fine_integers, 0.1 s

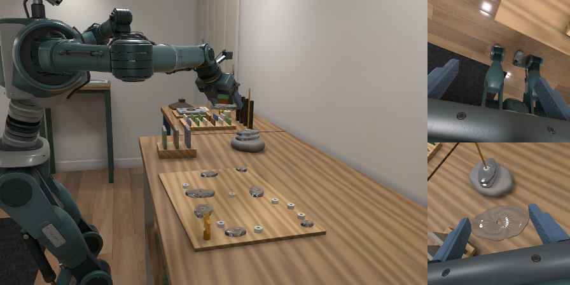R 553 -228 193, 58 38 -72, 55 -84 0, 83. L 309 170 251, 0 0 -100, 0 -100 0, 110. Base. Camera 19 -1359 387, 39 89 -25, 92 -39 2
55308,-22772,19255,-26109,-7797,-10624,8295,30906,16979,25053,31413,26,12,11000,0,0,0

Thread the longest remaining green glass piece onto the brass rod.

58736,-19710,21889,-26907,-6172,-11096,6950,30900,16987,25034,31404,28,6,11000,3,-10,0
